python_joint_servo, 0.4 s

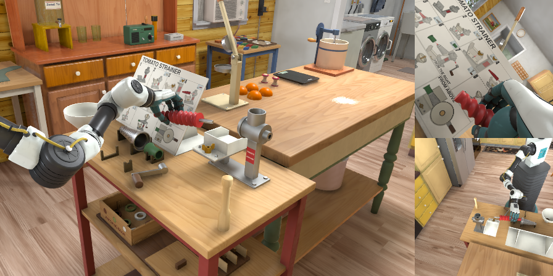R joints 13 50 89 11 -47 26, 538 -602 147, 31 -38 -87, 87 -26 42, 30, tips 16 23 124, 22 67 125, 4 69 125, -12 71 122, -27 69 109. Torso joints 378. Base. Camera -589 -836 620, 90 8 -43, 11 -99 4
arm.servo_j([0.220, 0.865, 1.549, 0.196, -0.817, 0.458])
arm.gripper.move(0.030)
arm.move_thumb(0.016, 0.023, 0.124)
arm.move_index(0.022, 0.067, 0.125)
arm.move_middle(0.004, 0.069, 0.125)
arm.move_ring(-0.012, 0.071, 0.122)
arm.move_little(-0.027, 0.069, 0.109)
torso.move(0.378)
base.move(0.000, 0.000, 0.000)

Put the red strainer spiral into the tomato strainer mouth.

arm.servo_j([0.391, 0.921, 1.271, 0.401, -0.681, 0.370])
arm.gripper.move(0.016)
arm.move_thumb(0.015, 0.066, 0.105)
arm.move_index(0.020, 0.043, 0.117)
arm.move_middle(0.004, 0.057, 0.120)
arm.move_ring(-0.012, 0.065, 0.120)
arm.move_little(-0.026, 0.066, 0.109)
